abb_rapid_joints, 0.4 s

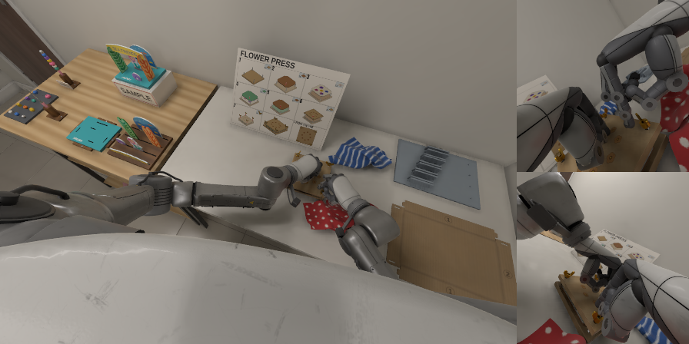R joints -15 29 -34 119 8 -24 13, 455 -146 61, 38 31 -87, 76 43 48, 0, tips 23 48 87, 19 51 134, 7 47 80, -11 43 72. L joints 28 21 -77 89 -35 -30 82, 514 -126 45, 31 -38 -87, -66 57 -48, 0, tips 23 -48 87, 19 -52 134, 7 -47 80, -11 -43 72. Torso joints 856. Base. Camera 117 11 736, 46 9 -88, 19 -98 0
T_ROB_R: MoveAbsJ [-14.6,29.4,-33.7,119.1,7.8,-24.0,13.4], vmax, fine, tool0;
T_ROB_R: g_MoveTo 0.0;
T_ROB_R: Set_thumb [22.5,47.9,86.6];
T_ROB_R: Set_index [19.2,51.3,134.4];
T_ROB_R: Set_middle [7.1,47.0,80.3];
T_ROB_R: Set_ring [-11.0,43.3,71.6];
T_ROB_L: MoveAbsJ [27.7,20.8,-76.6,88.8,-35.2,-30.0,82.2], vmax, fine, tool0;
T_ROB_L: g_MoveTo 0.0;
T_ROB_L: Set_thumb [22.5,-47.9,86.8];
T_ROB_L: Set_index [18.6,-51.6,134.4];
T_ROB_L: Set_middle [6.8,-47.0,80.4];
T_ROB_L: Set_ring [-10.9,-43.2,71.7];
Set_torso [855.7];
Set_base [0.0,0.0,0.0];

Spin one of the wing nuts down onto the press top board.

T_ROB_R: MoveAbsJ [-13.6,31.1,-33.3,117.3,9.7,-22.1,13.5], vmax, fine, tool0;
T_ROB_R: Set_thumb [22.3,48.3,87.2];
T_ROB_R: Set_index [18.8,52.6,135.2];
T_ROB_R: Set_ring [-11.1,43.3,71.5];
T_ROB_L: MoveAbsJ [26.9,20.2,-75.8,86.9,-36.5,-28.5,82.6], vmax, fine, tool0;
T_ROB_L: Set_thumb [22.6,-48.3,86.9];
T_ROB_L: Set_index [18.3,-51.8,134.8];
T_ROB_L: Set_middle [6.8,-47.2,80.4];
T_ROB_L: Set_ring [-10.8,-43.2,71.6];
Set_base [0.0,0.1,0.0];
